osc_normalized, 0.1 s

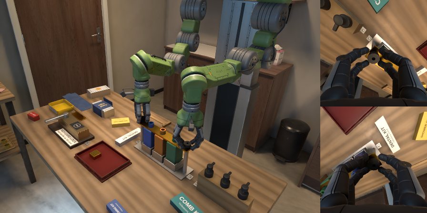R 555 -69 972, 0 0 -100, -53 -85 0, 22, tips 18 -19 147, 18 19 146, -18 19 147, -18 -18 147. L 554 187 972, -1 0 -100, 64 -77 0, 21, tips 18 19 147, 18 -19 147, -18 -18 147, -18 19 147. Base. Camera 1131 599 1496, -63 -62 -47, -71 71 3

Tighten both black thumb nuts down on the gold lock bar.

[0.000, 0.000, 0.000, 0.000, 0.000, 0.000, 0.72, 0.001, 0.027, -0.007, 0.000, -0.012, -0.001, 0.000, -0.020, 0.001, 0.000, 0.018, 0.000, 0.000, 0.000, 0.000, 0.000, 0.000, 0.000, 0.73, -0.003, -0.025, -0.001, 0.000, 0.023, 0.001, 0.000, 0.024, 0.000, 0.000, -0.018, 0.001, 0.000, 0.000, 0.000]
